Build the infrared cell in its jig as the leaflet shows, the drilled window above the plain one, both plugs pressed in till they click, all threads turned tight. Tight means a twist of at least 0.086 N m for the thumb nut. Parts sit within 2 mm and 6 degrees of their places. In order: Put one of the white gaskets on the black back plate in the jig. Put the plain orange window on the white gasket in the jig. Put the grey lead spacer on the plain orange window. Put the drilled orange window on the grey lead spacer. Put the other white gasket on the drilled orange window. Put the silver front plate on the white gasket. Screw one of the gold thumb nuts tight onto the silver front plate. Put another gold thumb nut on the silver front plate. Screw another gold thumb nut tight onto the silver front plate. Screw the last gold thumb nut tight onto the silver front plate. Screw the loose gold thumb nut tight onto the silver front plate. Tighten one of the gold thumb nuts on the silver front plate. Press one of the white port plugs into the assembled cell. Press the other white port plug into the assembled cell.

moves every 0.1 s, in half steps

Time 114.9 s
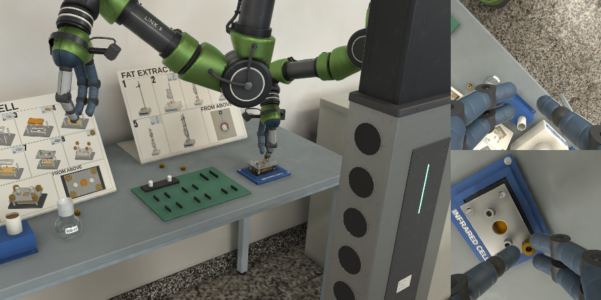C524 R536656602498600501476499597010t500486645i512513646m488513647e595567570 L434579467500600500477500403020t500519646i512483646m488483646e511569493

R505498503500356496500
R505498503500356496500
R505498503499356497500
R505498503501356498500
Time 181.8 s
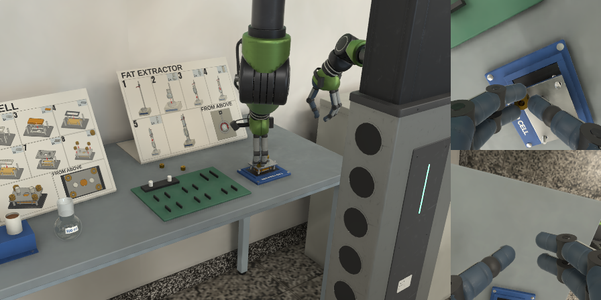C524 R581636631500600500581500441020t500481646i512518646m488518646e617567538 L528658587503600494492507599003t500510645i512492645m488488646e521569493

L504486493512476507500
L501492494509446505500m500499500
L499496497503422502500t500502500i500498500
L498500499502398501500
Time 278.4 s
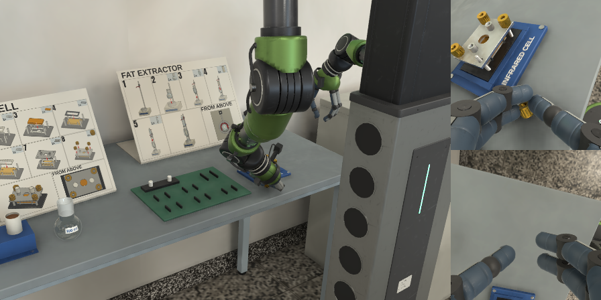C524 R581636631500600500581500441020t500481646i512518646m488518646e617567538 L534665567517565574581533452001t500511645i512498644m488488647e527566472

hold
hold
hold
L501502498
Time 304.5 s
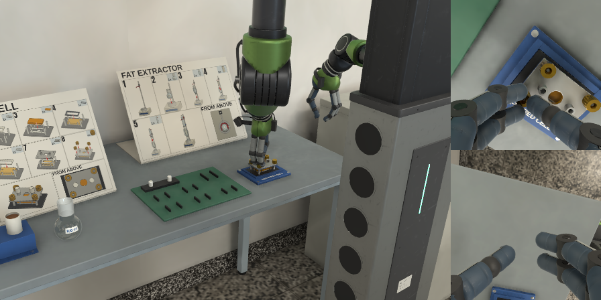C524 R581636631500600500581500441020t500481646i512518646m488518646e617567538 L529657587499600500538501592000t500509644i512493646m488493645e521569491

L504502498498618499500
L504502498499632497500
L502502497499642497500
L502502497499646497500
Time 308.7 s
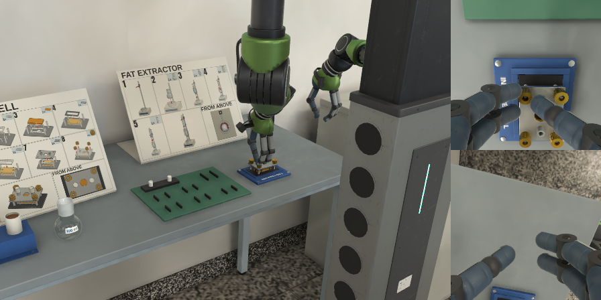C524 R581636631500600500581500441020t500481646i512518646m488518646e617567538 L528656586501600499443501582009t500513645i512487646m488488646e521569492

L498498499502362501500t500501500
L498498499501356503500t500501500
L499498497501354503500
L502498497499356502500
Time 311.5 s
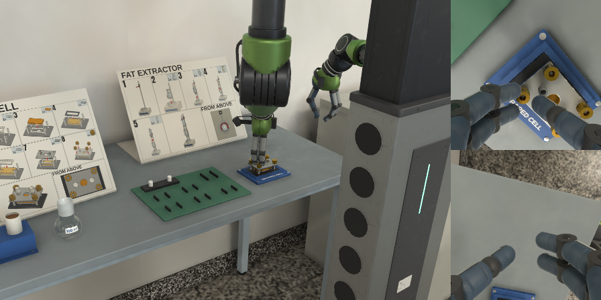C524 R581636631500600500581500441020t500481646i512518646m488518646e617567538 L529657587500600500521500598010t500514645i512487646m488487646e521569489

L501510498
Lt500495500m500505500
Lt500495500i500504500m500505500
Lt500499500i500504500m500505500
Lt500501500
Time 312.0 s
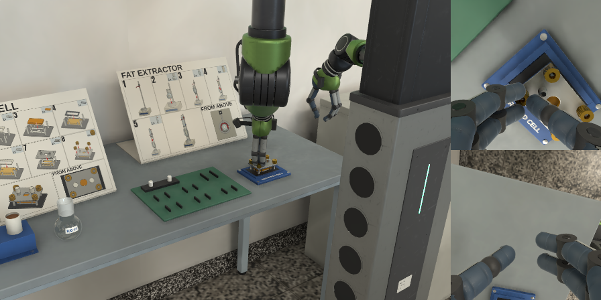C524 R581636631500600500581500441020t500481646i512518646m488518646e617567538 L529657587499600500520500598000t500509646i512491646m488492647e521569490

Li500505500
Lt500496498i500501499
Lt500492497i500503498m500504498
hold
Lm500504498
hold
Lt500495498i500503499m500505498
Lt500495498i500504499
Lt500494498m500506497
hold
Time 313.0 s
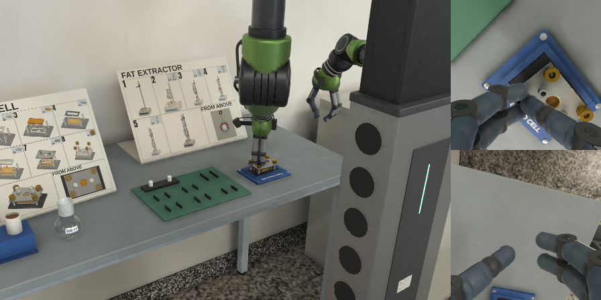C524 R581636631500600500581500441020t500481646i512518646m488518646e617567538 L529657587499600501520500598000t500504643i512493646m488494646e521569490

L499504497498506499500
L500504496497532501500t500496498i500505498m500506498
L500504496497560501500
L502504497500580500500
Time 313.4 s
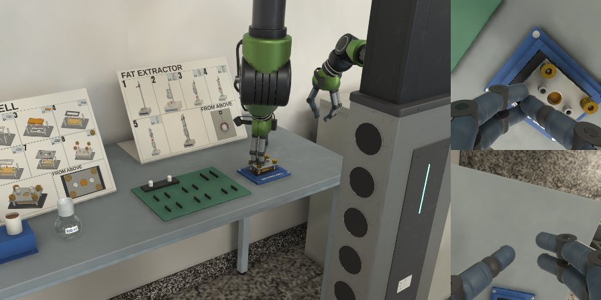C524 R581636631500600500581500441020t500481646i512518646m488518646e617567538 L529657587499600499540501592000t500504643i512494646m488495646e521569491

L502504497500600500500
L503504495499618497500
L503504495499634497500
L503504495499642497500
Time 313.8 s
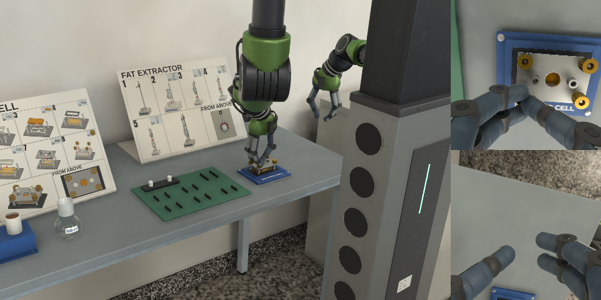C524 R581636631500600500581500441020t500481646i512518646m488518646e617567538 L529657587499600499584501555000t500504643i512494646m488496646e521569497

L501504494499644497500
L500504496498646499500
L500504496498646499500
L499504495498646499500
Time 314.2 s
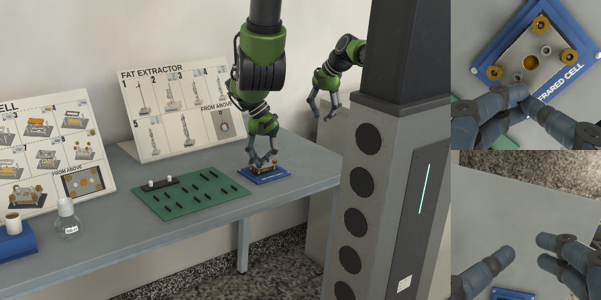C524 R581636631500600500581500441020t500481646i512518646m488518646e617567538 L529657586498600501593502463000t500504643i512494646m488496646e520568511

L499504495497646498500
L498504496497646498500
L498504496497646498500
L498504496498646499500
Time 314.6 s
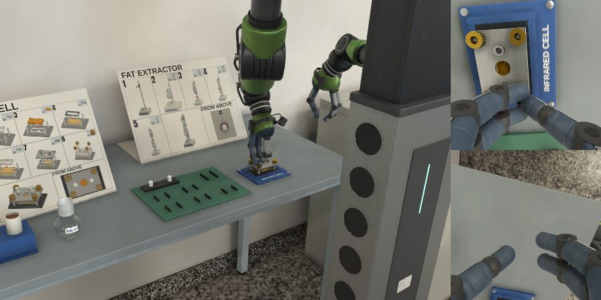C524 R581636631500600500581500441020t500481646i512518646m488518646e617567538 L529657585499600501533501406000t500504643i512494646m488496646e521565523

L498504499497646501500
L498504499497646501500
L498504499497646501500
L498504499497646501500
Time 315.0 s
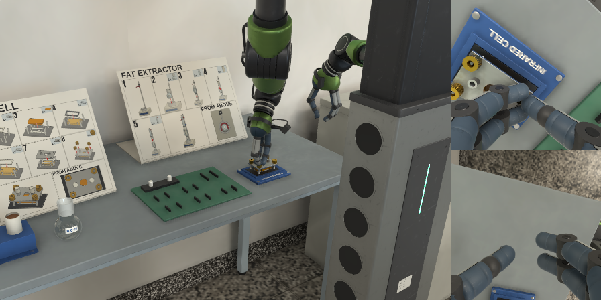C524 R581636631500600500581500441020t500481646i512518646m488518646e617567538 L528657586500600501450500413000t500504643i512494646m488496646e525564524

L500504500497646501500
L499504502497646501500
L500504500500646500500
L500504500500648500500
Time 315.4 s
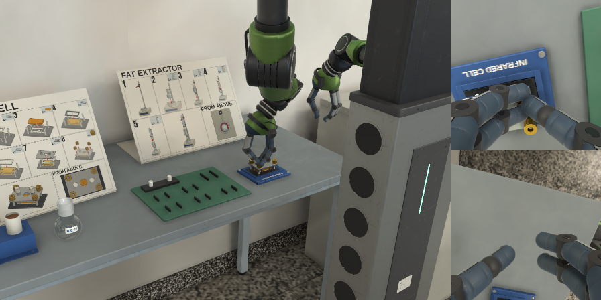C524 R581636631500600500581500441020t500481646i512518646m488518646e617567538 L528657586500600500402500481000t500504643i512494646m488496646e526567515

L502504501500648500500
L502504501499648502500
L502504501500646500500
L503504499500646500500
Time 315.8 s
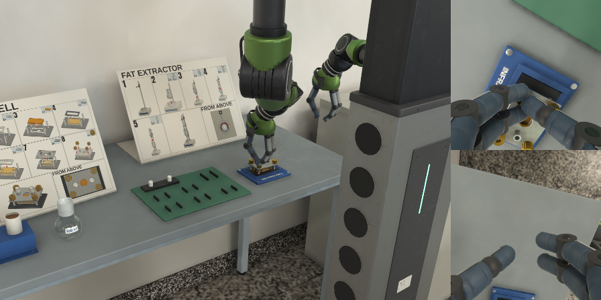C524 R581636631500600500581500441020t500481646i512518646m488518646e617567538 L528657587500600499422501562000t500504643i512494646m488496646e523569500

L503504499500634500500
L504504498502616501500
L504504498503602499500
L501504498503576499500
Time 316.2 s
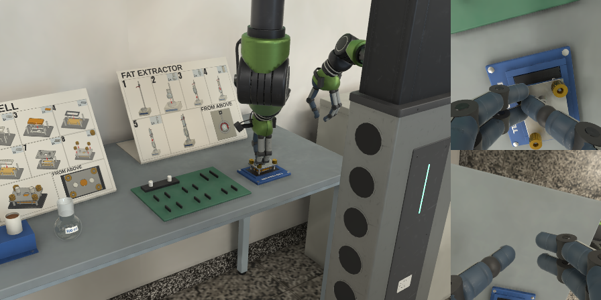C524 R581636631500600500581500441020t500481646i512518646m488518646e617567538 L529657587500600499479501598000t500504643i512494646m488496646e520569492

L501502498503546499500
hold
L500504500500506500500
hold
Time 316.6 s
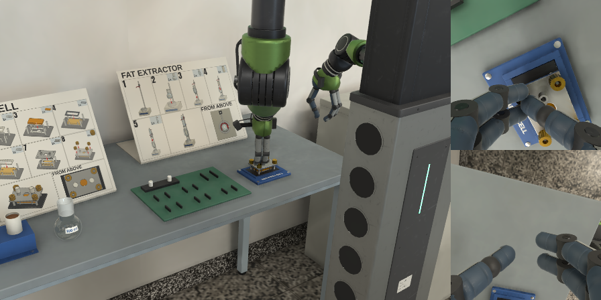C524 R581636631500600500581500441020t500481646i512518646m488518646e617567538 L529657587500600500492500600000t500504643i512494646m488496646e520569490

hold
L499500497i500504498m500504498
L499496497t500501500i500500499m500500499
L501490498t500508501i500494500m500493500
L501486498t500513502i500491501m500489501
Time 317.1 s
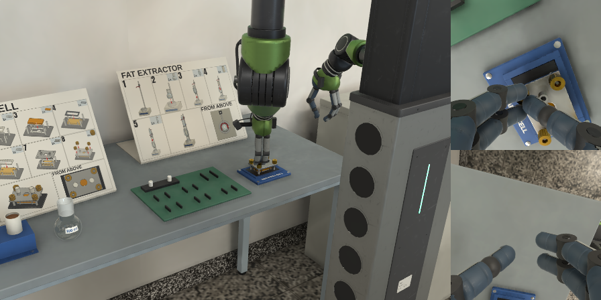C524 R581636631500600500581500441020t500481646i512518646m488518646e617567538 L529656587500600500492500600000t500508644i512491645m488493646e520569490

L501486498i500490501m500489501
Li500494501
Lm500497500
hold
hold
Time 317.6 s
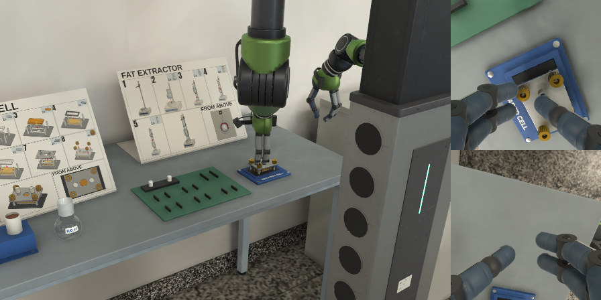C524 R581636631500600500581500441020t500481646i512518646m488518646e617567538 L529655587500600500492500600016t500517645i512484647m488484646e520569489

R492502493500490500500t500502500i500499500m500499500 L491480492500478500500t500502500i500498500m500498500
R484506488500476500500t500505498i500496499m500497499 L478462482500454500500
R468514479500454500500t500502500i500499500m500499500 L452450464500438500500
R455520471500434500500t500504498i500497499m500497499 L427452447502432501500
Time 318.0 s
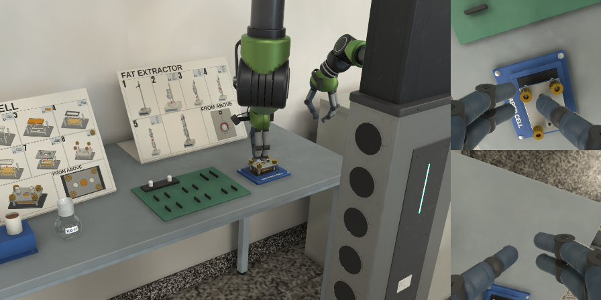C524 R579637630501600500587499451015t500484645i512516646m488516646e617567539 L525650585500600500472500596019t500519645i512482647m488482646e520569486

R437528460500412500500t500499500i500500501m500500501 L408460431500432500500
R424534452499392502500t500499501 L398470425499430502500
R413538446499378502500 L393476422499432502500
R408542443499370502500 L393480422499432502500
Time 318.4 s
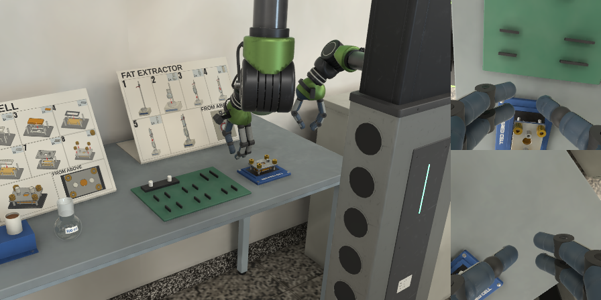C524 R567643622501600501600499508016t500483645i512516647m488516647e617568546 L509644573501600500436500577020t500519645i512482647m488482647e521567476

R407542442499366502500 L393480422499432502500
R407542442497364501500 L394480420499430502500
R408540443497364501500 L392480419499430502500
R415538447497364501500 L392480419499432502500
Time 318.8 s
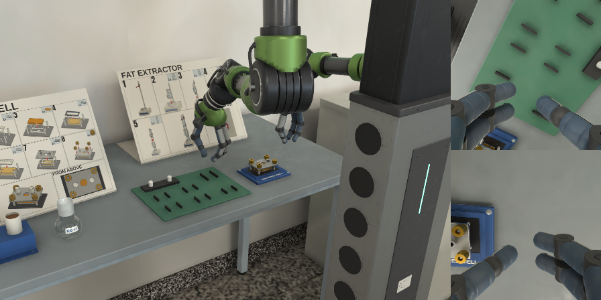C524 R551650613501600502564498577016t500483646i512516647m488516647e611569559 L490641560501600500411501545020t500519645i512482647m488482647e528566470

R434528458497364501500 L394480420499432502500
R456518469496364500500 L397480422499432502500
R473508479496364500500 L413482434499432502500
R483502485498364499500 L432486450498436503500
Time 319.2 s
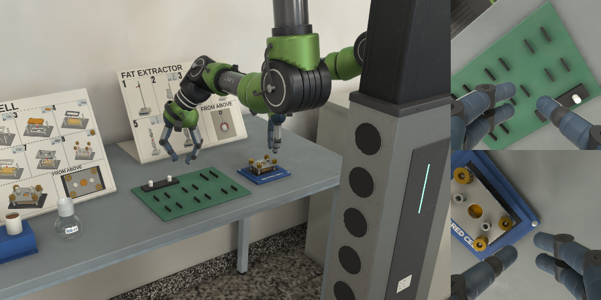C524 R541654607500600501488499599016t500483646i512516647m488516647e599568569 L473638547501600501400501506020t500519645i512482647m488482647e534566473

R488500488498364499500 L460492469498454503500
R490500489498364499500
R490500489498364499500
R490500489500366500500
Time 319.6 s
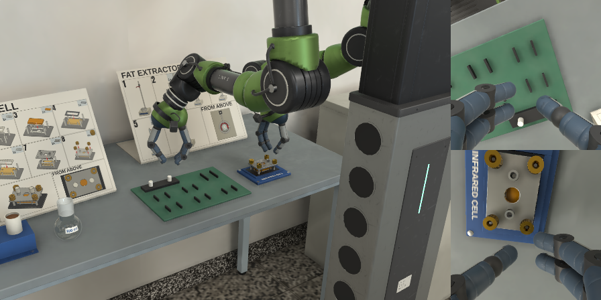C524 R539655605500600500420500559016t500483646i512516647m488516647e592566571 L467637543500600500401500485020t500519645i512482647m488482647e534566476

R490500489500366500500
R491500488501364498500
R490500489501364498500
R492500490501364498500
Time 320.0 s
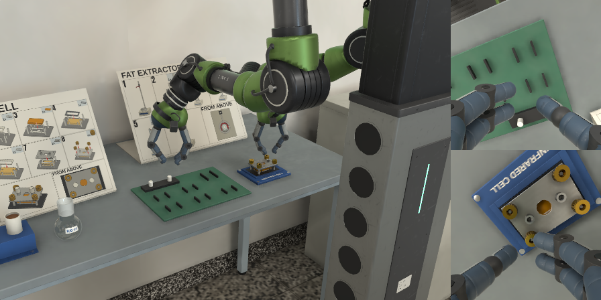C524 R537655604500600500401500483016t500483646i512516647m488516647e592567567 L467637543499600500401500485020t500519645i512482647m488482647e534566476

R494498494500364500500
R498494496500364500500
R501492498500364500500
R500492500502366501500
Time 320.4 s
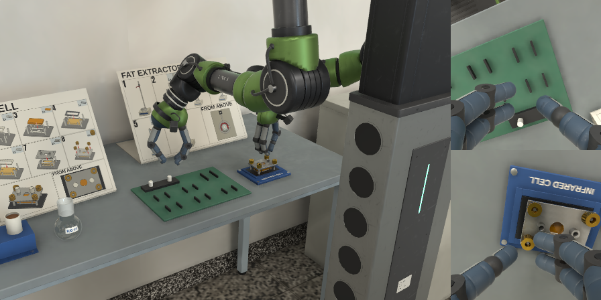C524 R536654603501600499444500417016t500483646i512516647m488516647e602569561 L467637543500600500401500486020t500519645i512482647m488482647e534566476

R500494500501368503500
R498494499501374503500
R500494500501388503500
R500494500501408503500
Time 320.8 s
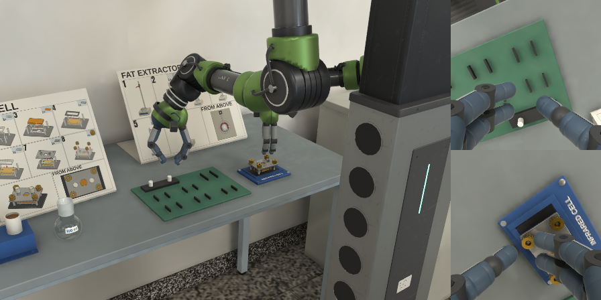C524 R535654603501600499508499400016t500483646i512516647m488516647e614569557 L467637543500600500401500486020t500519645i512482647m488482647e534567476

R500494500501432503500
R500496500501452503500
R500498500501474503500
hold
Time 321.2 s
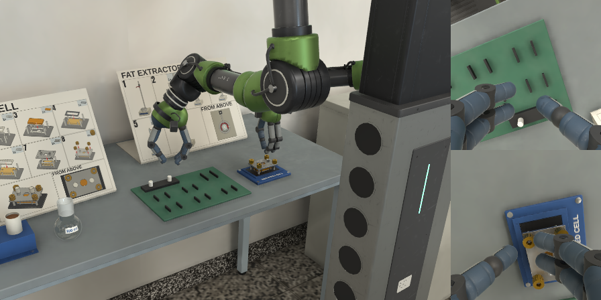C524 R535653603501600500547500412016t500483646i512516647m488516647e618569555 L467637543499600500401500486020t500519645i512482647m488482647e534567476

hold
hold
R503498499500500500500
hold
hold
R501500498 L503498499
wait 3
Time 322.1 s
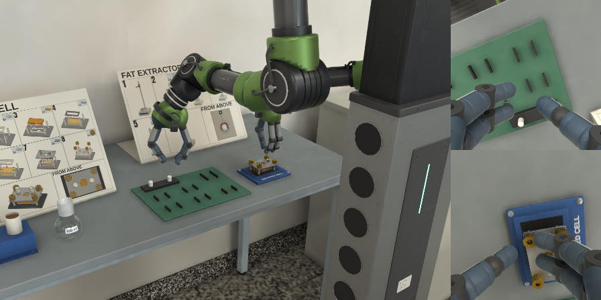C524 R535653603500600500549500413016t500483646i512516647m488516647e618569555 L467637543499600500401499486020t500519645i512482647m488482647e534567476

R508510498
R514520499500498500500
R514524499
R507518500
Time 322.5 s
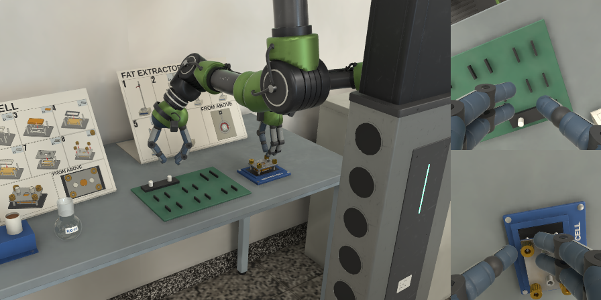C524 R537656603500600500550500413016t500483646i512516647m488516647e619569555 L467637543499600500401500486020t500519645i512482647m488482647e534567476

R504510498
Rt500505500i500495500m500495500
R501500498i500494500m500494500
Rt500506500i500494500m500494500
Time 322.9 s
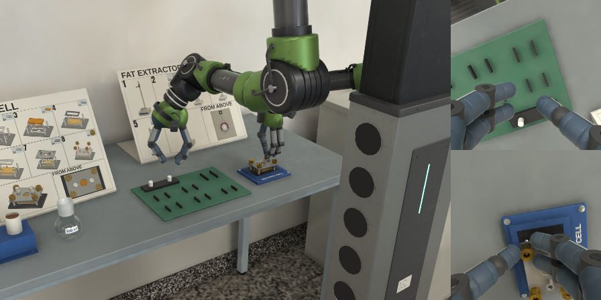C524 R537657603500600500550500413009t500486646i512513647m488513647e619569555 L467637543499600500401500486020t500519645i512482647m488482647e534567476

Rt500506500i500494500m500494500
Rt500505500i500494500m500494500
Ri500497499m500498499
Rt500507497i500494497m500493497
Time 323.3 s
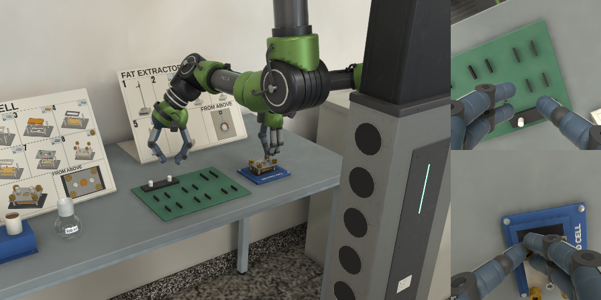C524 R537657603500600500550500413000t500492646i512506647m488509647e619569555 L467637543499600500401499486020t500519645i512482647m488482647e534566476

Rt500508496i500494497m500492496
Rt500508496i500494498m500492497
Rm500491497
Rt500509496i500495498
Rm500490497
Rt500510495i500495498m500490496
Rt500511495i500494498m500489496
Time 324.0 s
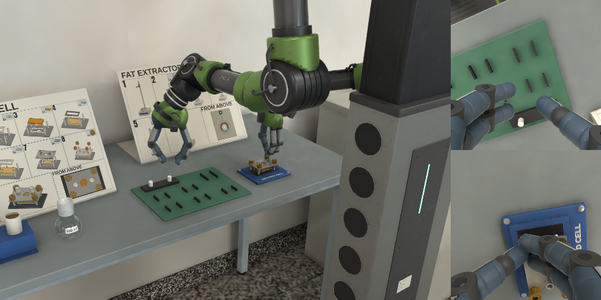C524 R537657603500600500550500413000t500494645i512502645m488508647e619569555 L467637543499600500401499486020t500519645i512482647m488482647e534566476

Rt500512494i500494497m500488495
R501502498500522500500t500513494i500494497
R503502495500564500500t500513493i500493496m500487494
R504502493500600500500t500514492
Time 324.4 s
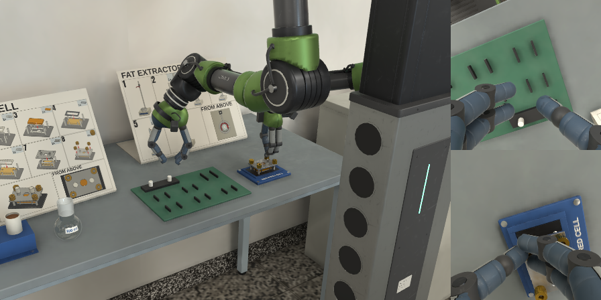C524 R537657603500600499532499405000t500494645i512501645m488508647e617569555 L468636543499600500401499486020t500519645i512482647m488482647e534566476

R502502492500622500500 L501500498
R501502494501628498500t500516491i500492496m500485493
R500500493501630498500
R500500493501630498500t500517491i500491496m500484493
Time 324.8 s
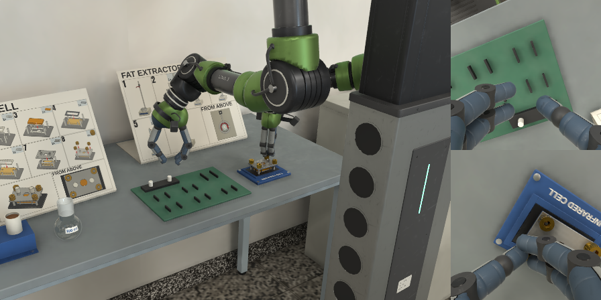C524 R537657602499600499459499409000t500493645i512500644m488508647e608569559 L467637543499600500401499486020t500519645i512482647m488482647e534566476

R497500493501628498500t500518490i500491495
R497500493501628498500t500519490i500491495m500483492
R496500495499628497500
R495500497499630497500t500520488i500490494m500482491
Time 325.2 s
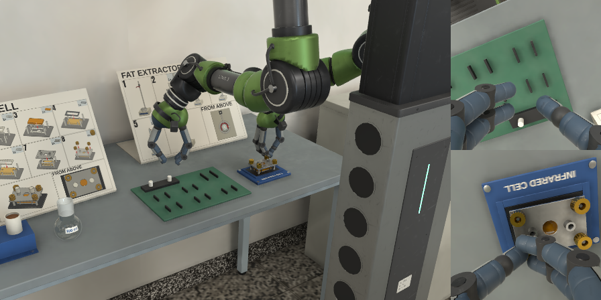C524 R536657601499600500412499453000t500494645i512500644m488508647e596568564 L467637543499600500401499486020t500519645i512482647m488482647e534566476

R495500497499630497500
R494500499499630497500t500522488i500489494m500480491
R496500500498628499500
R495500501498628499500
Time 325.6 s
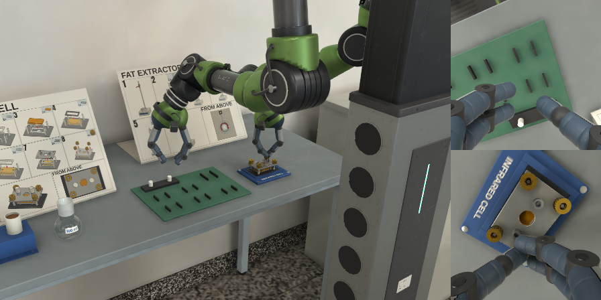C524 R535657601499600501404499528000t500494645i512499644m488508647e589566569 L467637543500600500401500486020t500519645i512482647m488482647e534566476

R496500502498628499500
R496500502498630499500
R498500503497630501500
R499500506497630501500
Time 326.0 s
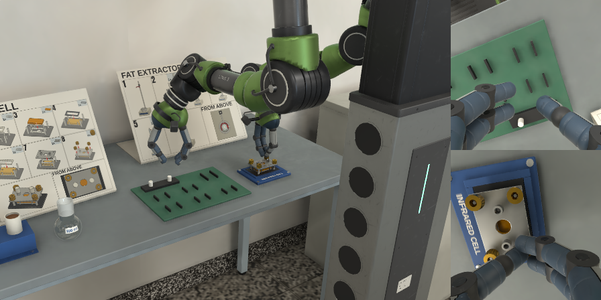C524 R534657602500600501458499591000t500494645i512499644m488508647e590566572 L467637543500600500401500486020t500519645i512482647m488482647e534566476

R499500506499628502500
R501500505499628502500t500522487i500489494m500480490
R501500505499628502500
R502500504499606502500
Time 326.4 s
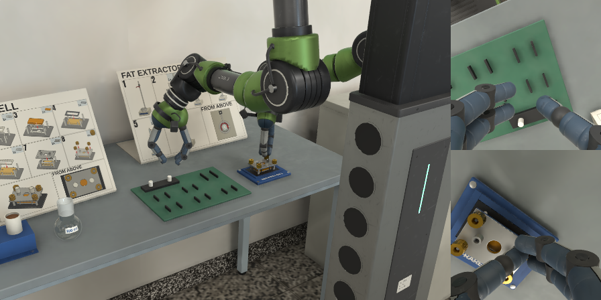C524 R534657603500600500531500595000t500494645i512499644m488508647e599568568 L468637543500600500401500486020t500519645i512482647m488482647e534566476

R502500501499566502500
hold
hold
R501500498
hold
